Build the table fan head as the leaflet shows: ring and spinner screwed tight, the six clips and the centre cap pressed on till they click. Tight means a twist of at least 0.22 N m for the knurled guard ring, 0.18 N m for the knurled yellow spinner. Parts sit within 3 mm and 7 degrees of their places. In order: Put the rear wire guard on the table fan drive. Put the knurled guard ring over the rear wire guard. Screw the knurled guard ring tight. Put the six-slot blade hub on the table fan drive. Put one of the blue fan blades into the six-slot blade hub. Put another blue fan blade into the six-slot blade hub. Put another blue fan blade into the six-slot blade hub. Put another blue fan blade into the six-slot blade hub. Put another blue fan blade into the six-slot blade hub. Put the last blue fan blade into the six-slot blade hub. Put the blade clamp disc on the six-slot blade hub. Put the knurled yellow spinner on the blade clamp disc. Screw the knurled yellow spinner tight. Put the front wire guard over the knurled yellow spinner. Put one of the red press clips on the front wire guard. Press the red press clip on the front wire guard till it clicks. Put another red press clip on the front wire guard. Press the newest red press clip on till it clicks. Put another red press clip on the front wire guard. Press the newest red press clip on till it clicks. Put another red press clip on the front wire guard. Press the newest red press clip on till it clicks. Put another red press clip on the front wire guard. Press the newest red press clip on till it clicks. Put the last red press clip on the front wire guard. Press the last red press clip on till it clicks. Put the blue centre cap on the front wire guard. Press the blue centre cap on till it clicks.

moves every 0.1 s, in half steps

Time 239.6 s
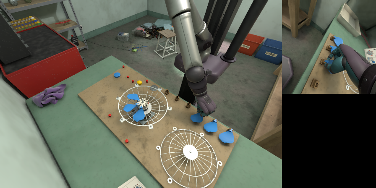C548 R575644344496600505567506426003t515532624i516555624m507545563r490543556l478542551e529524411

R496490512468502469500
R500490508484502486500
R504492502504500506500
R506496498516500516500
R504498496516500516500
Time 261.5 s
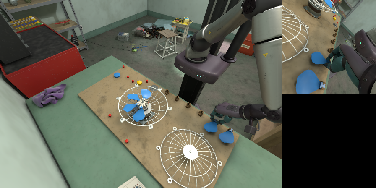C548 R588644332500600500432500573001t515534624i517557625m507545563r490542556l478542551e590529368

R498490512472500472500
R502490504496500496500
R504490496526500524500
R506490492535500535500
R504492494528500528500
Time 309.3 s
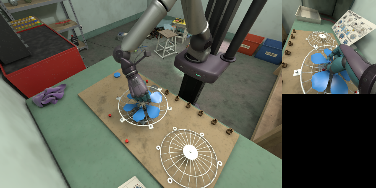C548 R505619349536593501523492403004t515532624i516558625m507544566r490542559l479541553e537519406

R500514502
hold
R502504502
hold
hold
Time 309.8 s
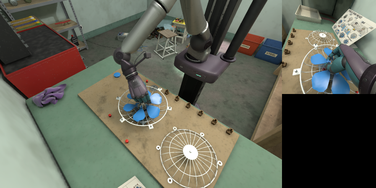C548 R505621349536593501523492403004t515532624i516558625m507544566r490542559l479541553e536520406

hold
hold
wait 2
R500508500
R500516500
R500522500
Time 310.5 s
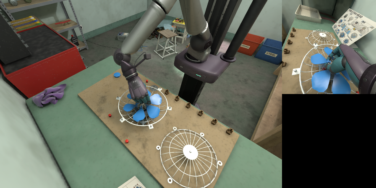C548 R505623349536593501523492403004t515532624i516558625m507544566r490542559l479541553e536520406

R502520500500498500500
R502514502500494500500t500504499m500500501r500500501l500500501
R500512506500488500500t500505499i501495499
R500510506500482498500t499506499i501494498m499500501r500500501l501500500
R500510508500480498500t499507499i501493498m499500500r500500499l500500499
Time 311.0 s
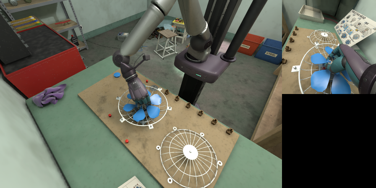C548 R505624349535594502530491405004t515532624i516557625m507545565r490542558l479541553e534522405

R500510506t500508498i502491497m500500499l500501498
R500510506502492498500t500509497m500500499r499501499
Rt500510497i501491497
Rl500500499
hold
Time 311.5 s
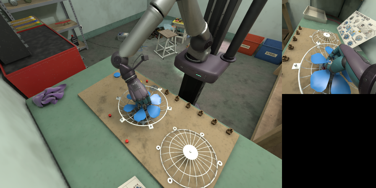C548 R505624349534594505535492407004t516533624i516557625m507545563r489543556l478542551e533523404

hold
R500504506t500505499i501495499
R500500504t500500499i500499500
R500498504t500498500i500502500l500500501
R500496504t500496500i499504500
R500484506
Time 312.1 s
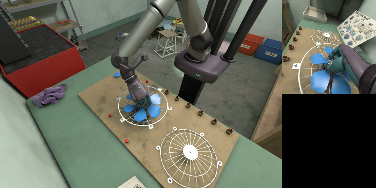C548 R505624349535594505535492407007t516530624i516559625m507545563r489543556l477542552e533523404

R500470504
R500458504m500501500
R500456502t500501500i500502499m500501503r500498503l501498502
R502468502i500503500m500500504r500499504l501499502
Rm500497506r501498506l501498504
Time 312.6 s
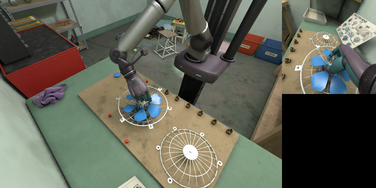C548 R505617350535593505535492407010t516529624i515563625m507545566r489542559l478540553e536520406

Rm500498506r500500504l501499505
Rm499501504r500501503
Rm499501504r500500502
Rt500499501l500500502
Rr500499501
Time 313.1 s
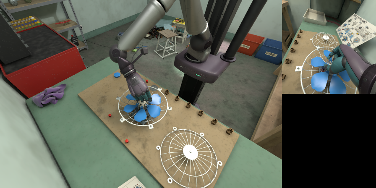C548 R505616350535593505535492407010t516529624i515565626m506544572r490542564l478539558e536520406

Rt499500500m500500501r500499501
hold
Rr500499501l501500500
Rr500500501
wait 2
R500498496492502508500e510494498
R502498490486502518500
R504496486478504526500
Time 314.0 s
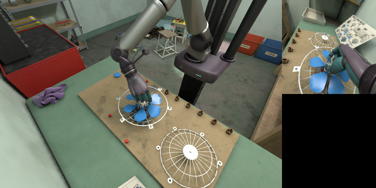C548 R505617349532595502534490407010t515529624i515565626m506544574r490540566l479539560e538519406

R506496486473506532500
R504498490476506530500
R502498492480504526500
R502500496484504518500
R502502498488502514500
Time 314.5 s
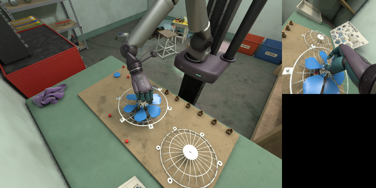C548 R505616345513598484534481408010t515529624i515565626m506544574r490540566l479539560e543514411

R502506500490502512500
R502510500492502510500
R502516502
R502516502
R502500502
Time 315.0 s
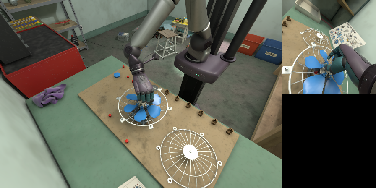C548 R505619345507598480534479408010t515529624i515565626m506544574r490540566l479539560e543514412

R502482502
R502470502
R502470502
R500480502
R500490502
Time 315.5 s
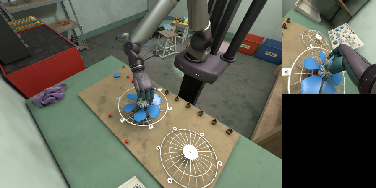C548 R505614345507598480534479408010t515529624i515565626m506544574r490540566l479539560e546513413

hold
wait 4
Rt500498500i499502500
Rt500490502i499512502
Rt500476502i499527501
Rt500466500i499534499
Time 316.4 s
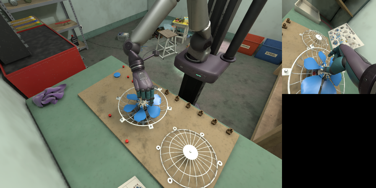C548 R505614345507598480534479408036t515513626i514584627m506544574r490540566l479539560e546513413

Rt501471498i501526497
Rt500481497i501515497
hold
Rt500496499
hold
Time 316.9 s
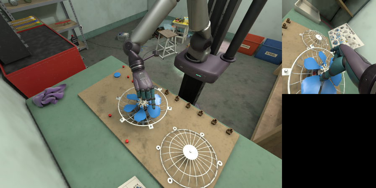C548 R505614345507598480534479408072t515488623i515605624m506544574r490540566l479539560e546513413

R504498512t500511501i500488501
R507496532t500513501
R515494564504498502500t500514501i500488499
R522494598506498502500i500488488
R530494626508496504500i501486483
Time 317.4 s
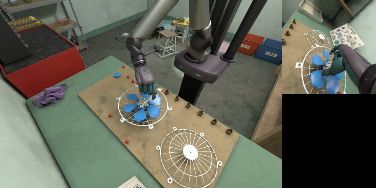C548 R507614356507598482535481408045t515504625i515584618m506544574r490540566l479539560e549510416

R534496645510496504500t500500497i501489485
R536500651514494504500t500505493i501490493
R536512651516494504500t501511485i500497498
R532536635516494504500t501511484i501495500
R526566612516494506500t500509488
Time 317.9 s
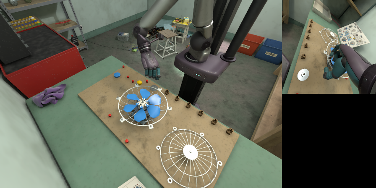C548 R514617386503600491539490408027t516516609i517572607m506544574r490540566l479539560e559506424

R521596584516494504500t500509495
R513616556514494504500t500503499i501495498r500500499l500500499
R509618536510496504500t501501500i499500500r500499500l500501500
R506606522508496504500t501502500r500500501l500500501
R506584514t500503499i500498500m500500499r500500499l500500499e434534487
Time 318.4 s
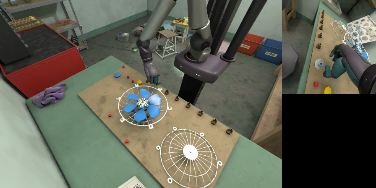C548 R516639396501600499542499409020t517522607i517570607m506544574r490540566l479539560e546511424

R504560510i500501500m500499500r500501500l500499500
R504538506i500501500
R502518504m500500501r500500501
hold
hold
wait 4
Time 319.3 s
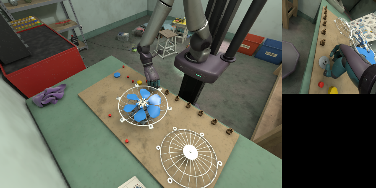C548 R516646397500600500542500409018t516524606i517571607m506544574r490540566l478538560e539515422

R502510502
R500520502
R500528500
R500530500
R500528500
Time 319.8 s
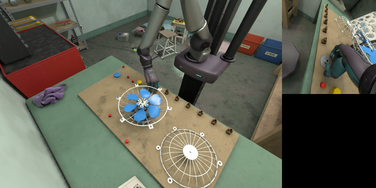C548 R516650397500600500542500409018t516524606i517571607m506544574r490540566l478538560e535517422

R502526500
hold
R502508500
Rt500499501
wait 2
Rt501504500i500496501
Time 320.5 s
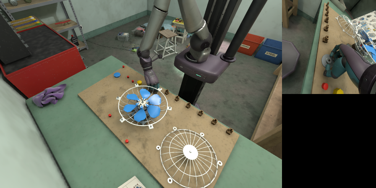C548 R516653397500600500542500409018t516524606i517570607m506544574r490540566l478538560e532519422

hold
hold
Rt500503501i500496501
Ri500496501
Rt500497501i501496501
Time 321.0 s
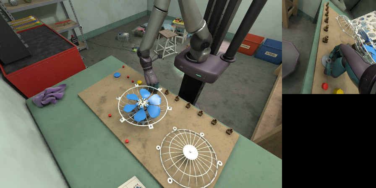C548 R516653397500600500542500409010t517528607i518564607m506544574r490540566l478538560e532519422

Rt500496500i501495501
hold
Ri500496500
Rt500502500i499500500
Rt500505499i500498499m500500498r500500497l501501498
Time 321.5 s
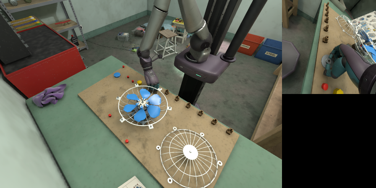C548 R516653397500600499542499409011t517526606i518560607m506544574r490540566l478538560e532519422

Rt500505499i500498499m500500497
Rt501505499i501496499m500500497r500500497l501501497
R500502502m500500497r500500497l501500497
Ri501495499m500500497r500500497
Rm500500497r500500497l500500498
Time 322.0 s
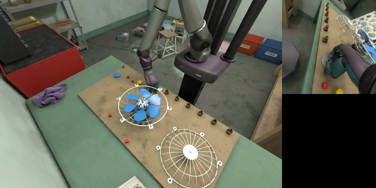C548 R516653397500600499542499409008t518530607i519561608m506544569r490540561l479539555e532519422

hold
R502504500502502500500t500502498m500500497r500500497l500500498
hold
Rm500500497r500501497l500501498
hold
R502502502m500501497l500501499
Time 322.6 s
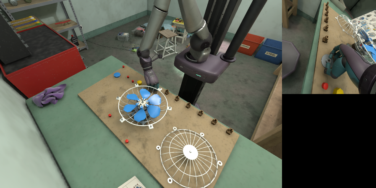C548 R516653397500600500542500409008t518530606i519561607m506544565r490541557l479540552e532519422

R502496502r499501499l500501499
R502488500
R502476500
R500462496r500502499
R498436494
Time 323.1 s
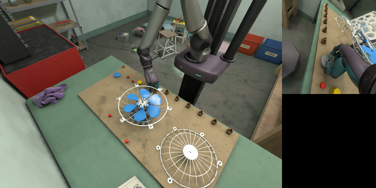C548 R516649396500600500542500409008t518530606i518561608m506545563r490543556l478541551e535517422

R496410488
R494380484
R494364480
R489366466
R483380446
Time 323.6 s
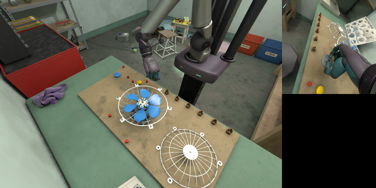C548 R514624392500600500542500409008t518530606i518561608m506545563r490543556l478541551e555507423

R469410417
R460440391
R452470373
R450488363
R452500367498500500500
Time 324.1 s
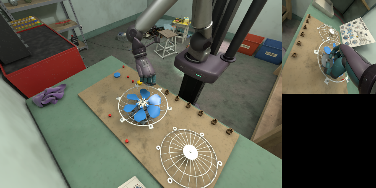C548 R505614368501600501542501409008t518530606i518561608m506545563r490543556l478541551e555508419

R456506377e445530445
R462508395t499501499i501494497
R469508415
R477506438
R485504458
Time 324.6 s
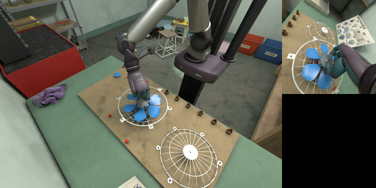C548 R498616349501600501542500409008t518529606i519560608m506545563r490543556l478541551e546514409

R492502476
hold
hold
R500500502
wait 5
R500500502496500500500
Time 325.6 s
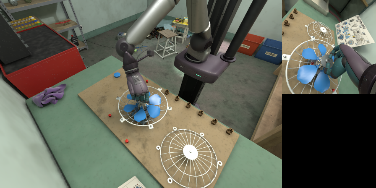C548 R498616346500600500542500409008t518529606i519560608m506545563r490543556l478541551e544515408

R498504502494500502500
R498512502
R500516502
R502512502498500500500
R502506502
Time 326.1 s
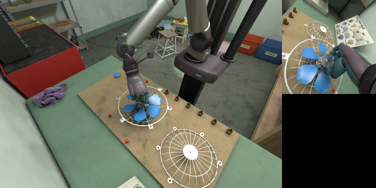C548 R497618346500600497542498409008t518529606i519560608m506545563r490543556l478541551e543515408

hold
hold
hold
R500510502
R500522502
R500530502
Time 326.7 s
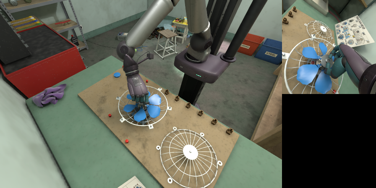C548 R497620346500600497542497409008t518529606i519560608m506545563r490543556l478541551e542516408

R502528502
R502518502
hold
hold
hold
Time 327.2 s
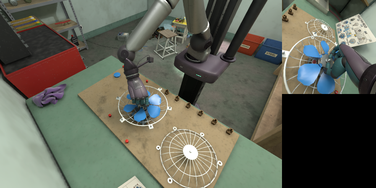C548 R497624346500600497542497409008t517529606i519560608m506545563r490543556l478541551e540517407

R500500502t499501499i500497498
R500498502t501500500i500499500
Rt500498500i500502500
R500496502t500495501i500504500
R502484502t499493499i499511499m500499503r500499502l500499502
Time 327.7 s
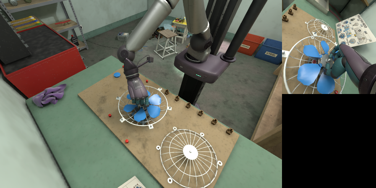C548 R497623346500600497542497409013t517526607i518564608m506545563r490543556l478541551e540517407

R502468502t499492500m500499507r500496503l501497503
R502456502t499498500i499506500m500498507r500499505l501498505
R500456502i499501500m500500506r500499503
R500470500t500502500m500500505r500501505
R500484500l500500502
